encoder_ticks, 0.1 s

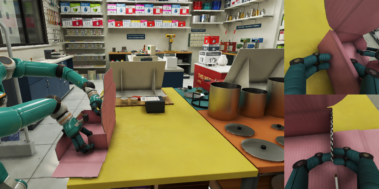R joints 89 54 -73 112 -140 81 2, 574 -129 829, 60 -6 -80, -13 -99 -2, 0, tips 0 -6 127, 12 10 129, -12 10 126. L joints 76 67 -65 98 -76 22 -81, 603 104 858, 44 -73 -53, -51 -68 52, 18, tips 0 24 130, 12 -10 129, -12 -12 129. Torso joints 415. Base. Camera 713 -809 1254, 9 95 -29, 100 -10 0
3055,2659,1212,3328,455,2975,2065,0,0,-6,127,12,10,129,-12,10,126,2912,2814,1310,3164,1179,2298,1121,18,0,24,130,12,-10,129,-12,-12,129,415,0,0,2048

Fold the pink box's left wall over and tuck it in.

3042,2652,1200,3319,443,2960,2068,0,0,6,119,12,0,124,-12,-2,123,2909,2798,1310,3154,1180,2298,1115,2,0,22,129,12,-6,128,-12,-6,127,414,0,0,2048
